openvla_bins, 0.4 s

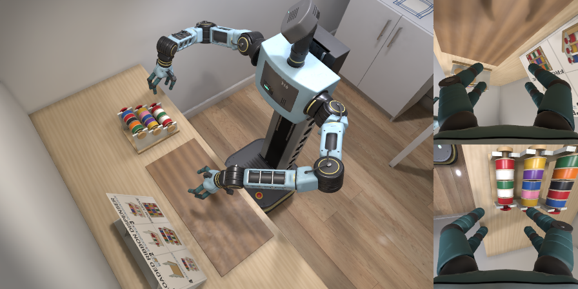R -259 -266 1454, -25 62 74, -77 34 -54, 66, tips 19 -42 131, 19 41 130, -19 42 131, -19 -41 131. L -72 156 1249, -62 19 76, -38 78 -49, 72, tips 19 44 131, 19 -44 131, -19 -44 131, -19 44 131. Base. Camera 1333, 4 -52 -86

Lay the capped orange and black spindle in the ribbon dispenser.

done
